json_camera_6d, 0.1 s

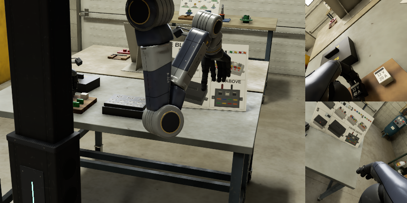R 185 -61 1416, -3 94 34, 44 -29 85, 96, tips 15 -12 123, 21 106 124, 4 106 125, -13 107 122, -28 104 102. L -365 -46 1961, -3 93 36, -28 34 -90, 23, tips 15 -28 124, 24 -66 125, 6 -66 125, -10 -40 61, -21 -40 55. Base. Camera 680, 3 -94 -34
{"right": {"position": [0.185, -0.061, 1.416], "rotation": [-0.897, -0.174, 0.407, 0.441, -0.290, 0.849], "gripper": 0.096, "thumb": [0.015, -0.012, 0.123], "index": [0.021, 0.106, 0.124], "middle": [0.004, 0.106, 0.125], "ring": [-0.013, 0.107, 0.122], "little": [-0.028, 0.104, 0.102]}, "left": {"position": [-0.365, -0.046, 1.961], "rotation": [0.961, 0.121, -0.250, -0.277, 0.337, -0.900], "gripper": 0.023, "thumb": [0.015, -0.028, 0.124], "index": [0.024, -0.066, 0.125], "middle": [0.006, -0.066, 0.125], "ring": [-0.010, -0.040, 0.061], "little": [-0.021, -0.040, 0.055]}, "base": [0.000, 0.000, 0.000]}

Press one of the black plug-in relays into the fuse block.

{"right": {"position": [0.185, -0.061, 1.416], "rotation": [-0.897, -0.175, 0.407, 0.442, -0.291, 0.849], "gripper": 0.096, "thumb": [0.015, -0.012, 0.123], "index": [0.021, 0.106, 0.124], "middle": [0.004, 0.106, 0.125], "ring": [-0.013, 0.107, 0.122], "little": [-0.028, 0.104, 0.102]}, "left": {"position": [-0.363, -0.066, 1.954], "rotation": [0.961, 0.122, -0.250, -0.277, 0.338, -0.899], "gripper": 0.008, "thumb": [0.017, -0.045, 0.119], "index": [0.023, -0.057, 0.122], "middle": [0.005, -0.058, 0.122], "ring": [-0.010, -0.040, 0.058], "little": [-0.021, -0.040, 0.053]}, "base": [0.000, 0.000, 0.000]}
